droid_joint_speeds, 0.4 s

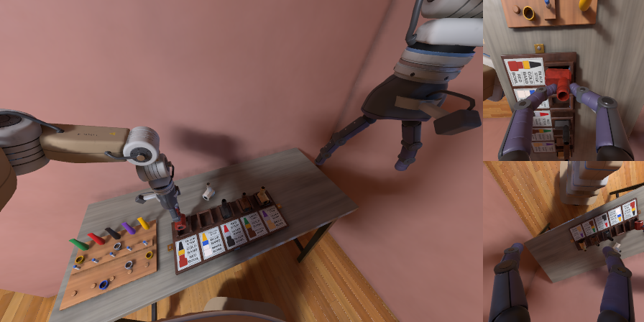R joints 151 18 -121 100 -72 55 75, 345 -193 448, 0 0 -100, 0 100 0, 126, tips 0 -74 146, 0 74 147. L joints 93 36 -113 101 -69 -2 3, 377 273 117, 0 0 -100, 89 46 0, 16, tips 0 17 145, 0 -16 147. Torso joints 640. Base. Head 6 43. Camera 99 9 655, 73 7 -68, 10 -99 0

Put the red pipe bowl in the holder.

[0.00, 0.00, 0.00, 0.00, 0.00, 0.00, 0.00, 0.00, 0.000, 0.000, 0.000, 0.000, 0.000, 0.000, -0.02, -0.01, 0.00, -0.05, 0.00, 0.02, 0.01, 0.99, 0.000, 0.000, 0.000, 0.000, 0.000, 0.000, 0.000, 0.000, 0.000, 0.000, 0.00, 0.00]
